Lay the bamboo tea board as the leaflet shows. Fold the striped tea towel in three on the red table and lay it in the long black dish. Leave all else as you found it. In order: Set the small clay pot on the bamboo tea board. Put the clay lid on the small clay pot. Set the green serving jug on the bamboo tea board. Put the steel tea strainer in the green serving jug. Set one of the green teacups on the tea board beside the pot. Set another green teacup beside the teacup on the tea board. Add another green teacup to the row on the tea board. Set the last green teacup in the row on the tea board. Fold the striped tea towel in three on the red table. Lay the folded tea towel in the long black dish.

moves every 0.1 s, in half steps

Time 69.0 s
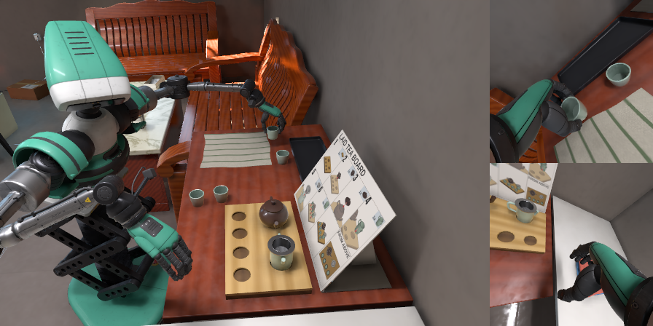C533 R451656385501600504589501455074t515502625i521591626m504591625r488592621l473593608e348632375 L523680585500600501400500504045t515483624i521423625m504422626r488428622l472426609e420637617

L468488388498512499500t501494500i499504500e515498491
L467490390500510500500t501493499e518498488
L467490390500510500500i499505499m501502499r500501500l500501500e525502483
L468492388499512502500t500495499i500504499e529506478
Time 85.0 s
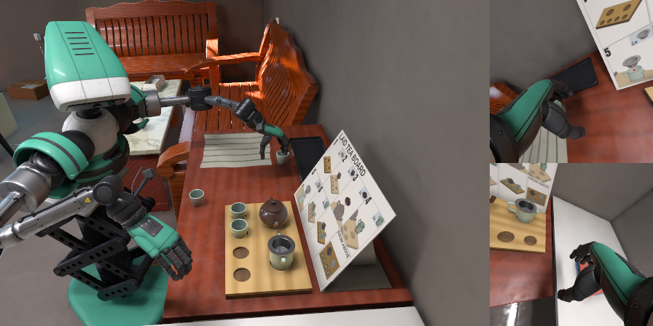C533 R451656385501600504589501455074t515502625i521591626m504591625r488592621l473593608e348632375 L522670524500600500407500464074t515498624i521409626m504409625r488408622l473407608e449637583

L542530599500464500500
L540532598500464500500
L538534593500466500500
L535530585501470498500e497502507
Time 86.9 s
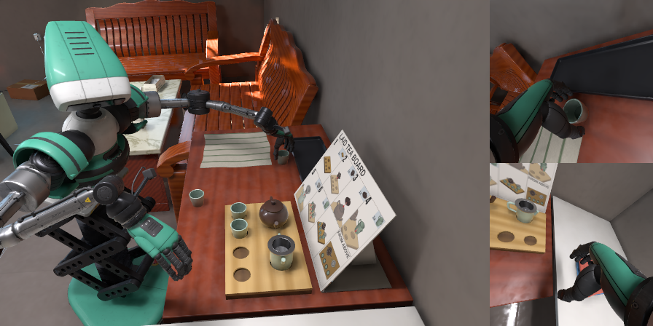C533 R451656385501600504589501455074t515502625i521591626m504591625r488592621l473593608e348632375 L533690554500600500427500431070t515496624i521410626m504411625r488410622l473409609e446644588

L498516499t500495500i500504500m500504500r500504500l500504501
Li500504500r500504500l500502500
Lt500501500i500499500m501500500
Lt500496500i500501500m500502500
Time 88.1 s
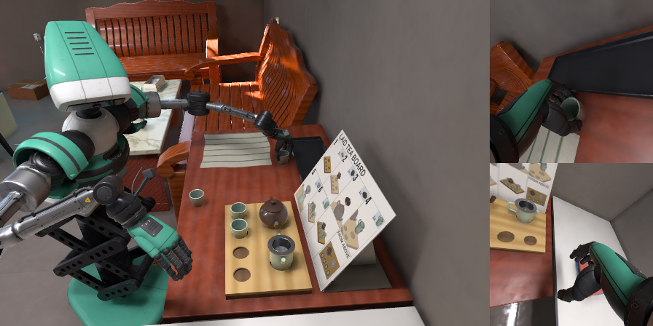C533 R451656385501600504589501455074t515502625i521591626m504591625r488592621l473593608e348632375 L533692554500600500427500431045t515483624i521424626m504422625r488425622l473424609e445644588

L500494500t501486498i500508499m500503499
L500476500t501486498i500509499m500505499r500503500l500502500
L499452497t501489498r500503500l500503500
L494432484500506500500t500491499i499508499e506468501
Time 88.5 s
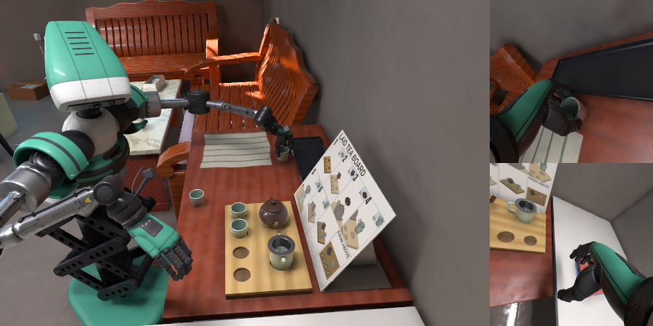C533 R451656385501600504589501455074t515502625i521591626m504591625r488592621l473593608e348632375 L533686554500600500427499431043t515482624i521425626m504423625r488429622l473427609e446643588

L489426465500512500500t500494499i499506499m500503500e505468498
L479434438502522501500t500495499i499505499m500502500
L470450413500530500500t500496500i500504500
L467460401500534500500t500497500i500503500m500501500
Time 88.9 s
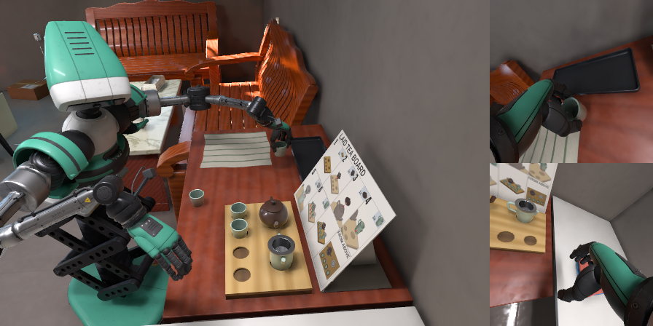C533 R451656385501600504589501455074t515502625i521591626m504591625r488592621l473593608e348632375 L528674540500600500417500445045t515484624i521425626m504423625r488430622l473428609e447638586

L466464398500536500500t500497500i500502500
L466466398500536500500t500497500e512486472
L466470398499536502500t500498500e514486469
L466472398499536502500e514488463
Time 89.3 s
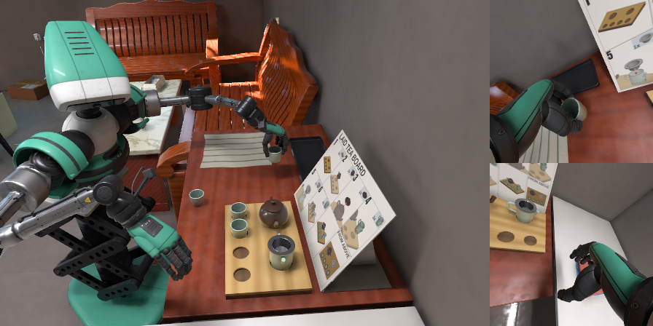C533 R451656385501600504589501455074t515502625i521591626m504591625r488592621l473593608e348632375 L521667519499600500405500468045t515485625i521425626m504423626r488430622l473428609e449636580

L464476397500536500500e513492460
L465474395498536499500e513490455
L463482395500536500500e512494453
L465486395500536500500e512496448
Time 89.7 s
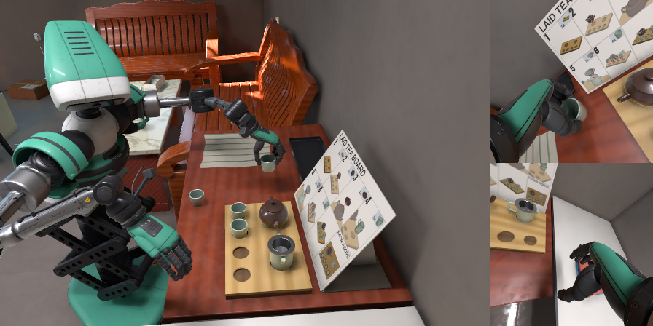C533 R451656385501600504589501455074t515502625i521591626m504591625r488592621l473593608e348632375 L513663497500600501400500493046t515485625i521425626m504423626r488430622l473428609e452634571

L465490395500536500500t500498500e510496448
L465494395497536501500e509496445
L463498395497538501500
L465502395498538499500
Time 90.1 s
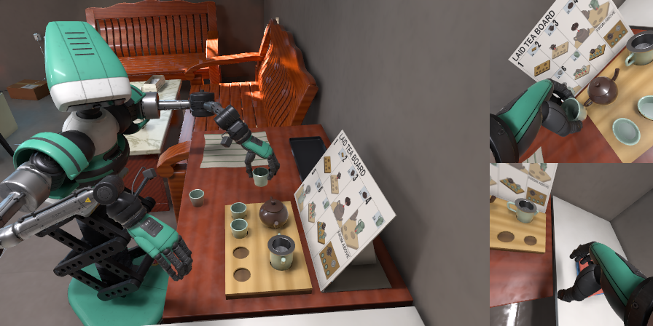C533 R451656385501600504589501455074t515502625i521591626m504591625r488592621l473593608e348632375 L506662475499600500402499520046t515485625i521425626m504423626r488430622l473428609e454634560

L465508395500536500500t501498500
L465514395500536500500
L463518395498536499500e494502434
L465520395498536499500i500501500e489502434
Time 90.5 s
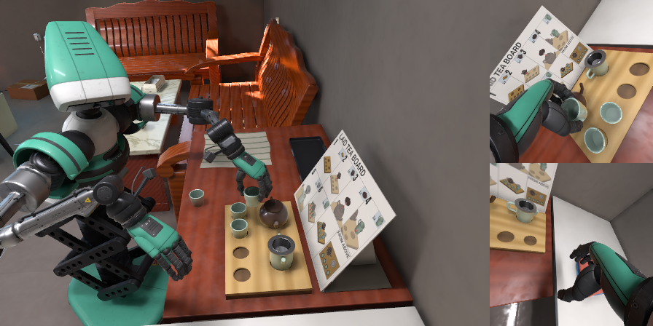C533 R451656385501600504589501455074t515502625i521591626m504591625r488592621l473593608e348632375 L499665453499600501410499545046t515485625i521425626m504423626r488430622l473428609e453635546

L466520398498536499500e486504431
L464524397498536499500e482508427
L467528401498536499500e477500427
L471540416498530499500e479492438
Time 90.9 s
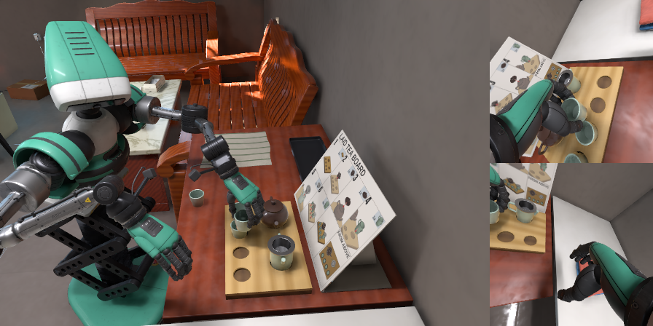C533 R451656385501600504589501455074t515502625i521591626m504591625r488592621l473593608e348632375 L492671432499600501425499566046t516485625i521425626m504423626r488430622l473428609e449635530

L478552434499522497500e481492453
L486554461499514497500e489496476
L496544483e496498489
L501524498e500498500
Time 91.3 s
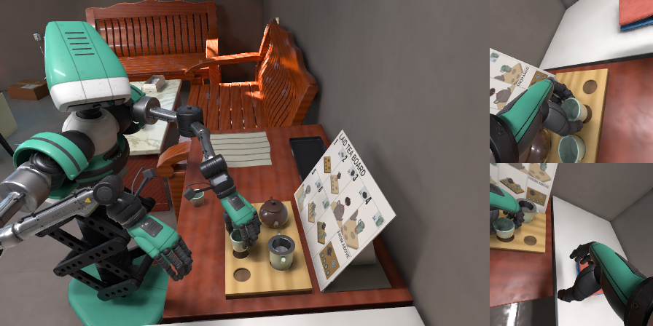C533 R451656385501600504589501455074t515502625i521591626m504591625r488592621l473593608e348632375 L489681425500600501431500572046t516485625i521425626m504423626r488430622l473428609e446634523

hold
hold
hold
hold
L501512498
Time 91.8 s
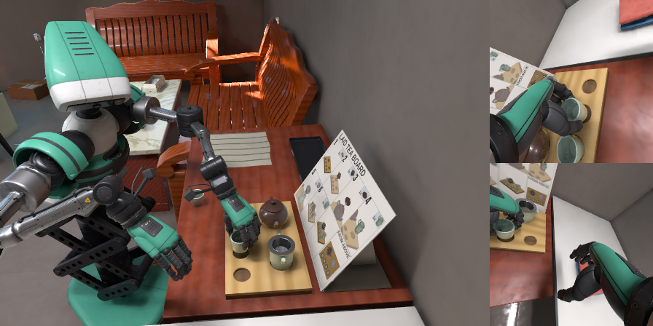C533 R451656385501600504589501455074t515502625i521591626m504591625r488592621l473593608e348632375 L489682425500600501431500572046t516485625i521425626m504423626r488430622l473428609e446634523

L502522496503500499500
L501526498
L500522500
L499520502
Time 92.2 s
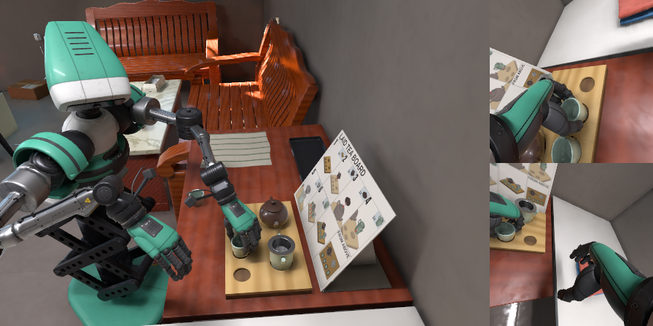C533 R451656385501600504589501455074t515502625i521591626m504591625r488592621l473593608e348632375 L489686424501600502431499572046t516485625i521425626m504423626r488430622l473428609e445636522

L500516500
L500508500
hold
Lt499498500
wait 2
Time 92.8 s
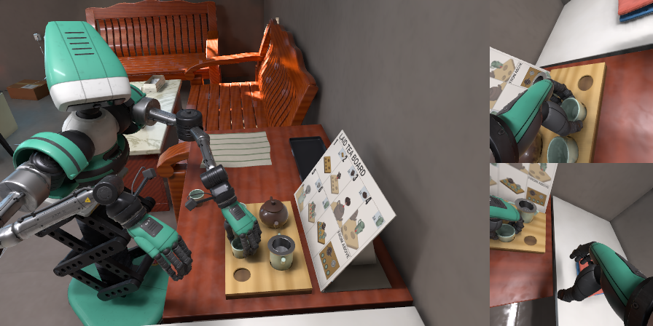C533 R451656385501600504589501455074t515502625i521591626m504591625r488592621l473593608e348632375 L489689424501600502431499572047t515486625i521424626m504423626r488429622l473427609e445637522

Lt500499500i500501500
Lt500501500i500499500m500499500r500499500l500499500
Lt500502500i500498500m500498500r500498500l500498500
Lt500503500i500497500m500497500r500497500l500497500
L500500500t500503500i500497500m500497500r500497500l500497500
Lt500506500i500492500m500494500r500489500l500489500
Lt500503500r500488500l501491500
Li500496500
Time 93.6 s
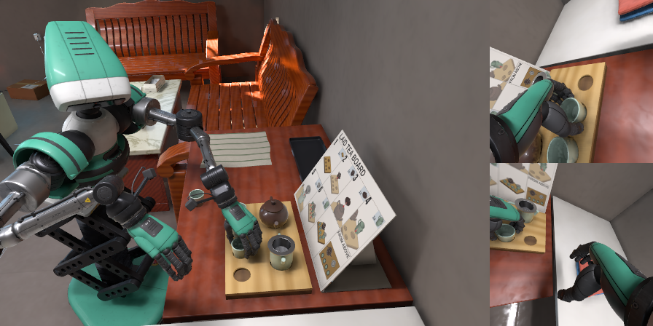C533 R451656385501600504589501455074t515502625i521591626m504591625r488592621l473593608e348632375 L490689424501600502431499572059t515491625i521417626m504417626r488419622l473418609e445637522

Ll500496500
L497496501t500503500i500497500m500497500r500496500l499494500
L499476502t500504500i500496500m500496500r500496500
L499454508t500498500i500501500m500503500r500503500l500503500
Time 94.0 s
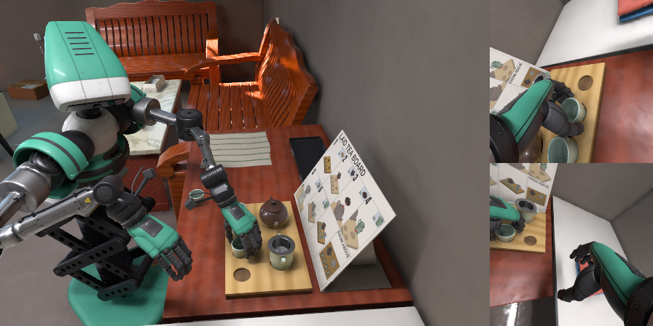C533 R451656385501600504589501455074t515502625i521591626m504591625r488592621l473593608e348632375 L489687424501600502431499572064t515493625i521414626m504414626r488413622l472411609e446636522

L495442531500496500500i500502500l500504500
L492444560500492500500t500497500l500503500e530466567
L490456587500488500500t500497500i500503500
R500498504 L485470605500484500500
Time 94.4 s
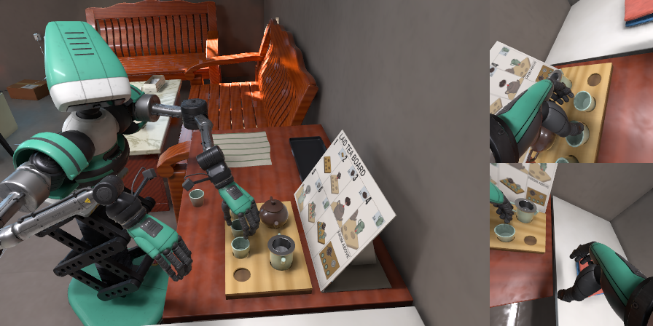C533 R451656385501600504589501455074t515502625i521591626m504591625r488592621l473593608e348632375 L488676435502600501427500569058t515490625i521416626m504418626r488418622l472415609e451630535

R499504522 L485478611499484502500t500500499i500498500
R498510545 L485480611501484503500t500495499i500500499m500501499e511486605
R498518571 L485480611501484503500t500500499i500501500m500500499e504484602
R499520589 L483480610501484503500t500496500i500503500m500501500e496486599
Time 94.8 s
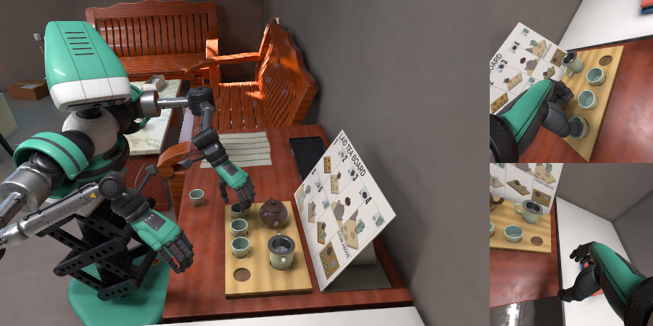C533 R451658393501600504589501455074t515502625i521591626m504591625r488592621l473593608e350633375 L485672457501600501420501560053t515486624i521417625m504419625r488418622l472415610e454628557

R500524600499500502500 L484482613501484503500t500502501i500501500m500499501
R500524605e558534503 L486478612502484501500
R498526606499500502500e565536506 L485480611502484501500t500502500m500499500
R498524606e573540512 L483480610501484503500
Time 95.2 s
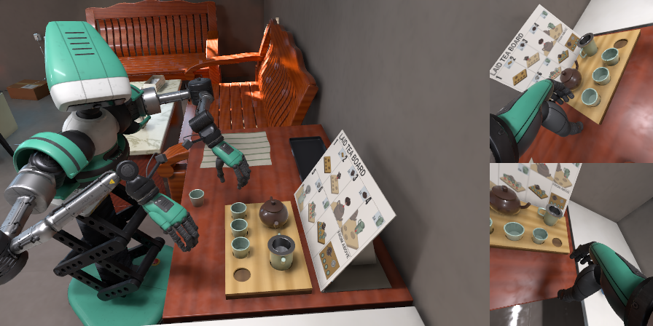C533 R451663414501600503589501455074t515502625i521591626m504591625r488592621l473593608e361640376 L482668480502600500414501550055t515488625i521418626m504418626r488418622l472415610e451626577

R498526606499500502500e584546521 L485480611501484503500
R500524607497498501500e591544531 L485478611501484503500
R500526607e593542538 L485480611501484503500
R497526608499500502500e594534545 L485480611501484503500
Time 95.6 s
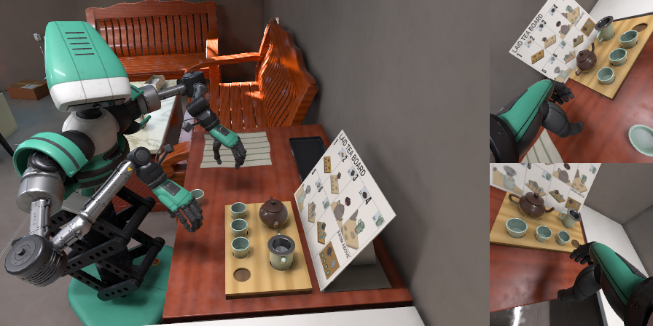C533 R450668436501600502590500456074t515502625i521591626m504591625r488592621l473593608e379649381 L479664503501600500408500540055t515488624i521418625m504418625r488418622l472415610e441626597

R497524608499500502500e590512548 L485480611502484501500
R499524608e589486547 L485480611502484501500
R498524606e587468551 L484480613502484501500
R498524606499500502500e586460557 L483480610501484503500
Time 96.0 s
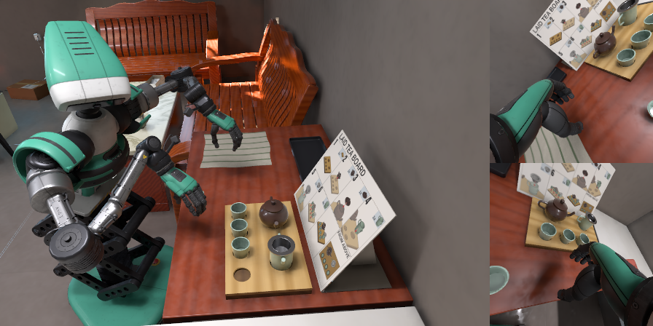C533 R450673458501600501590500455074t515502625i521591626m504591625r488592621l473593608e398648391 L476660526501600501404500529055t515488624i521418625m504418625r488418622l472415610e426626613

R498522606e585454565 L485478611499484502500
R498522606e579448574 L485478611499484502500
R496522599e568452575 L485480611502484501500
R499518589500500500500e556454577 L484478608502486501500
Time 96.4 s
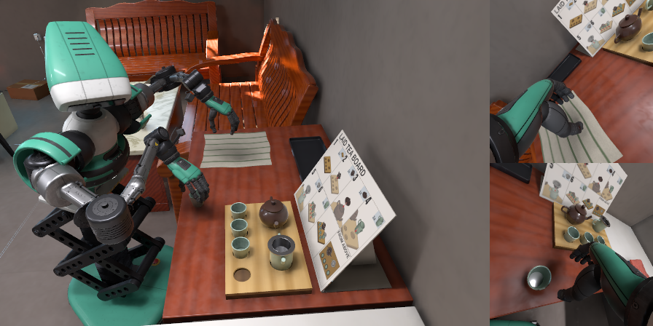C533 R450678480501600500590500456074t515502625i521591626m504591625r488592621l473593608e414638406 L472655548500600500402500518055t515488624i521418625m504418625r488418622l472415610e407628624

R498516569e540460563 L484480602500486500500
R498510549e526466546 L486482592500486500500
R498504525e512480523 L489486571502490501500
R499500508 L494490550502492501500
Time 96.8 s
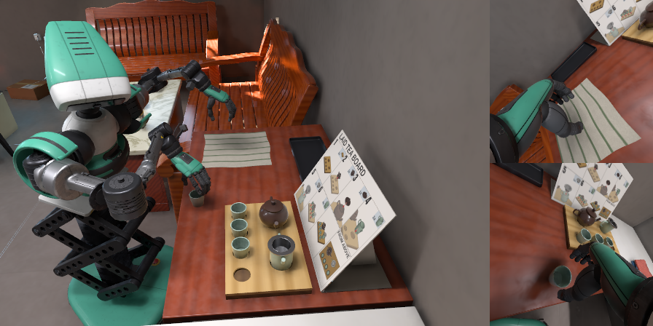C533 R450681491501600500590499455074t515502625i521591626m504591625r488592621l473593608e421631416 L470652567500600500400500509055t515488624i521418625m504418625r488418622l472415610e390631629

L498494525
hold
hold
R500500500
hold
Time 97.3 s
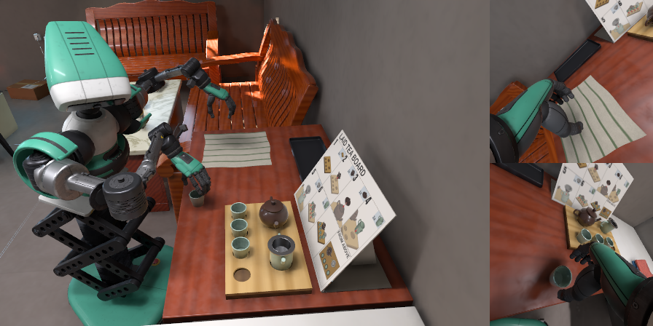C533 R450681491501600500590500456074t515502625i521591626m504591625r488592621l473593608e421631416 L469651571500600500400500507055t515488624i521418625m504418625r488418622l472415610e388632629

hold
R499514502499500502500e501490503
R501530503e502484505
R501538503e503494508
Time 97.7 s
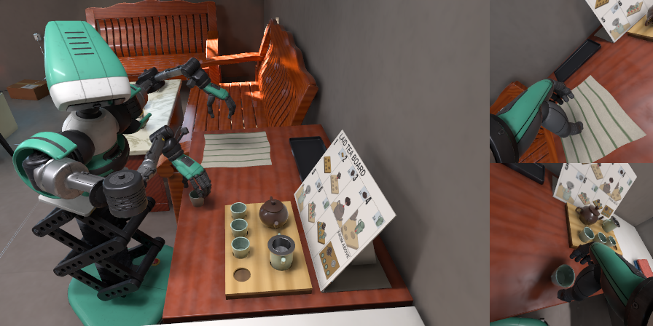C533 R450685491500600500590500456074t515502625i521591626m504591625r488592621l473593608e421630417 L469651571500600500400500507055t515488624i521418625m504418625r488418622l472415610e388632629

R500540500t500501500i500499500m500497500r500497500l500498501e502508505
R500536500t500503500i500497500m500495500r500494500l500496501
R500526500m500495500l500496501
R500514500t500504500i500497500m500496500r500496500l500496501
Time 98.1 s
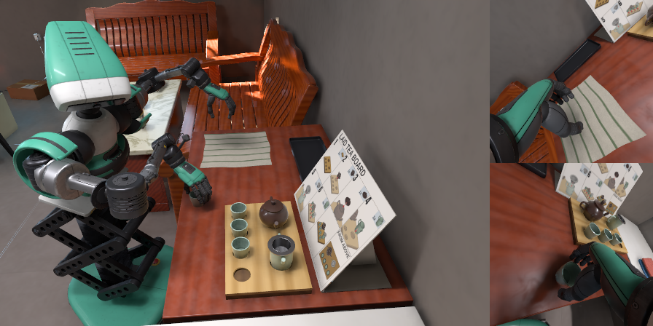C533 R450691491500600500590500456068t515505625i521588626m504586625r488586621l473589609e421632417 L469651571500600500400500507055t515488624i521418625m504418625r488418622l472415610e388632629

Rt500503500i500497500
R498500499t500504500i500497500
Rt500501500i500501500
Ri500499500m500498500r500498500l500499500
Rt500505500i500494500m500495500r500495500l500496500
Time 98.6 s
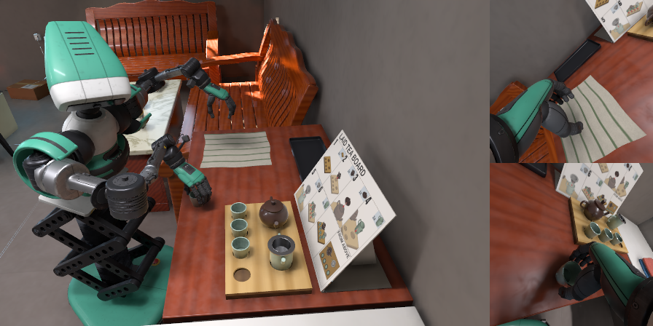C533 R450692491500600500590500456063t515508625i521587626m504585625r488585621l473587610e421632417 L469651571500600500400500507055t515488624i521418625m504418625r488418622l472415610e388632629

Rt500510500i500490500m500495500
Ri500491500m500495500r500495500l500497500
Rt500503500m500495500r500495500l500497500
Rt500499500i500498500m500499500r500495500l500496500
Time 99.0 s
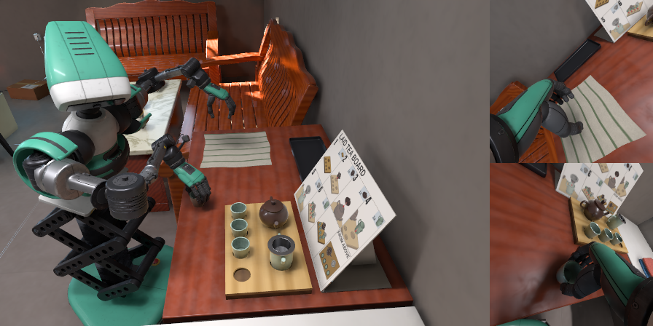C533 R450692491500600500590500456048t515516625i521577626m504579625r488578621l473582610e421632417 L469651571500600500400500507055t515488624i521418625m504418625r488418622l472415610e388632629

Rt500505499i500497499m500499500r500494500l500493500
Rt501512498i500495499
R500496500t501515498i500493499m500497499
R501478498t501512498
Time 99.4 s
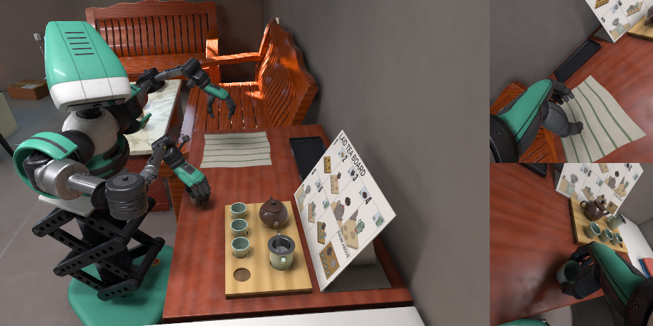C533 R450692491500600500590500456045t515518624i521577625m504579626r488573621l473575610e421632417 L469651571500600500400500507055t515488624i521418625m504418625r488418622l472415610e388632629

R504456491t500513498i500490499m500493499r500498500l500497500
R516444468500498500500t500512498
R530444441500496500500t500511499m500494499
R539454419500496500500t500509499i499493499m500496499e454470430
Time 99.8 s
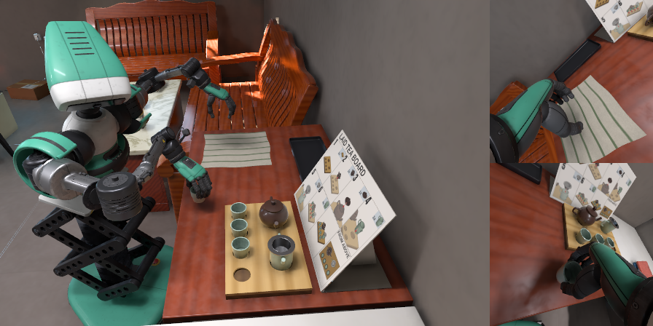C533 R453682485500600500590500457044t515518624i522575626m504577626r488571621l473573610e418628411 L469651571500600500400500507055t515488624i521418625m504418625r488418622l472415610e388632629

R543462410500494500500t500507499i499495499m500497499
R545468406501494498500t501505499i499497499
R546472404501494498500t501504500m500498500
R547474402499494497500t501503500i500498500
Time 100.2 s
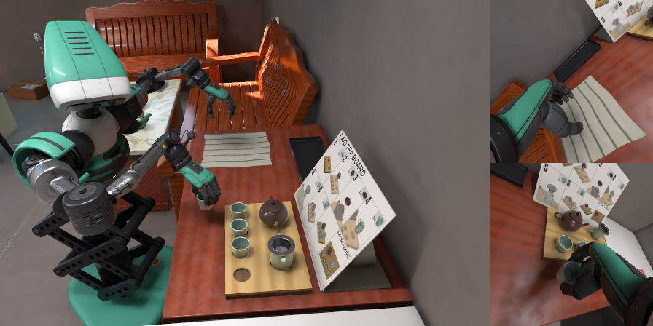C533 R462675466499600500592501461045t515516624i521575625m504577625r488571621l473573610e406625396 L469651571500600500400500507055t515488624i521418625m504418625r488418622l472415610e388632629

R547476402t500506500i500497500
R547480402501496498500t500507499e446494459
R547484402500494500500t500505499
R547486401499494497500t500504499
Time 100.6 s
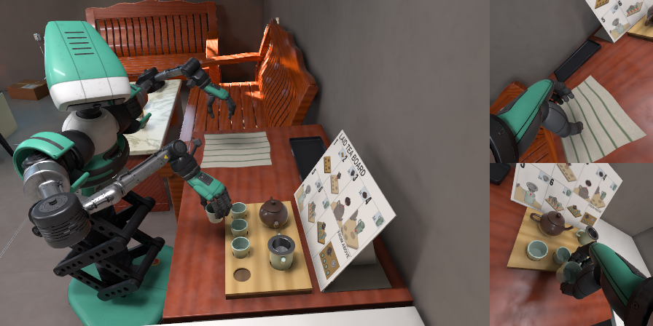C533 R472671445499600500593501464045t515516624i521576626m504577626r488571621l473573610e394624387 L469651571500600500400500507055t515488624i521418625m504418625r488418622l472415610e388631629

R547490402501494498500t500503500i500498500
R549494401501494498500m501499499
R549498401t500505500i500497500
R547504402499496497500
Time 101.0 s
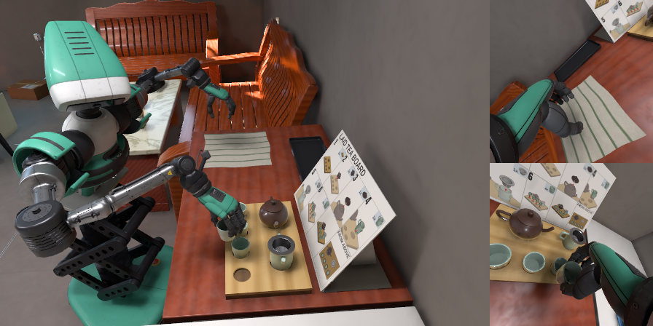C533 R482670425499600500595501468046t515516625i521576626m504578625r488571621l473572610e388627383 L469651570500600500400500507055t515488624i521418625m504418625r488418622l472415610e388631629

R544510404499494497500t500504500m500498500e488506493
R538524416e494506498
R531540433t500503500i499498500e500512500
R519544460499498497500t500502500m500499500e500512500
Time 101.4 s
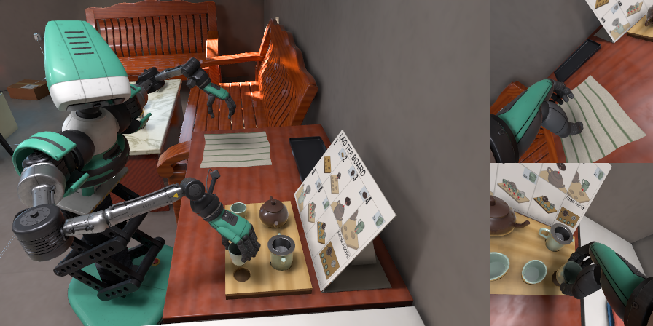C533 R490675408500600500596500471046t515516625i521575626m504577625r488571621l473572610e387628383 L469651570500600500400500507055t515488624i521418625m504418625r488418622l472415610e388631629

R507544483
R503524499i500498499
R500510500500500500500
hold
